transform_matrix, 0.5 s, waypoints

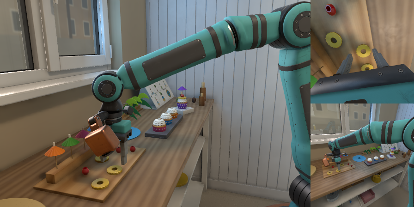R 583 462 51, 0 0 -100, -95 -31 0, 60. Camera 87 903 373, 59 -78 -23, -80 -60 -2
matrix: 0.309 -0.951 0.002 0.583 -0.951 -0.309 -0.001 0.462 0.002 -0.001 -1.000 0.051; gripper: 0.060

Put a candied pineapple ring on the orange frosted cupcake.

matrix: 0.326 -0.945 0.001 0.581 -0.945 -0.326 -0.002 0.466 0.002 0.000 -1.000 0.049
